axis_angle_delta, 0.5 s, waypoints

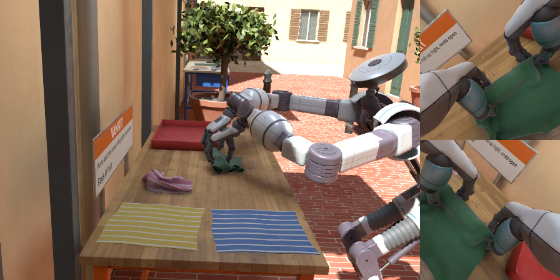R 865 -63 894, 0 0 -100, 92 38 0, 15, tips 22 44 151, 30 78 153, 6 80 153. L 841 98 891, 0 1 -100, -100 4 0, 42, tips 22 -27 153, 30 -92 155, 6 -87 154. Base. Camera 881 1900 1459, 0 -97 -26, -100 -2 4

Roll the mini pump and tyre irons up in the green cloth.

right position: -0.9 0.0 4.2; rotation: -0.06 -0.08 -0.99 2.9; gripper: 0.5; thumb: 0.0 0.5 -0.2; index: 0.0 -0.5 0.0; middle: 0.0 -0.3 0.0
left position: 0.1 0.0 4.5; rotation: 0.02 -0.01 -1.00 3.4; gripper: 2.6; thumb: 0.0 -1.3 -0.2; index: 0.0 1.1 -0.1; middle: 0.0 0.3 -0.1
base: 0.0 0.0 0.0
